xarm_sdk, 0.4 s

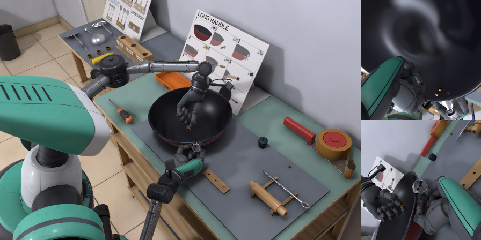R 506 121 82, 25 97 -2, 94 -25 -22, 0, tips 18 35 106, 19 54 108, 7 44 68, -10 41 61, -22 40 55. L 522 178 98, -49 -76 -43, 21 -58 79, 0, tips 17 -36 106, 19 -55 108, 6 -45 64, -10 -42 57, -22 -41 52. Base. Camera 298 -659 952, 17 71 -68, 95 -30 -8
right.set_servo_cartesian([505.9, 120.9, 82.2, -95.9, -77.1, -8.5])
right.set_gripper_position(0)
right.move_thumb(17.8, 35.2, 106.2)
right.move_index(18.7, 53.9, 108.5)
right.move_middle(6.6, 44.1, 68.0)
right.move_ring(-9.9, 41.4, 60.7)
right.move_little(-21.7, 40.0, 54.8)
left.set_servo_cartesian([521.7, 177.8, 98.1, 118.4, 26.1, -19.6])
left.set_gripper_position(0)
left.move_thumb(17.0, -35.7, 106.2)
left.move_index(19.1, -54.6, 108.1)
left.move_middle(6.4, -44.5, 64.1)
left.move_ring(-10.3, -42.1, 57.5)
left.move_little(-21.8, -41.4, 52.1)
base.move(0.0, 0.0, 0.0)

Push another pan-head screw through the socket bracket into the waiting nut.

right.set_servo_cartesian([505.8, 120.9, 82.1, -96.0, -77.1, -8.4])
right.move_thumb(17.9, 37.5, 105.2)
right.move_index(19.7, 51.0, 107.5)
right.move_middle(6.6, 44.2, 68.2)
right.move_ring(-10.0, 41.4, 60.8)
right.move_little(-21.3, 40.1, 54.8)
left.set_servo_cartesian([513.1, 151.0, 100.5, 118.2, 37.7, -3.1])
left.set_gripper_position(2)
left.move_thumb(17.0, -39.4, 104.5)
left.move_index(19.4, -50.8, 105.7)
left.move_middle(6.3, -44.1, 64.4)
left.move_ring(-10.6, -41.5, 57.3)
left.move_little(-21.5, -41.4, 52.0)
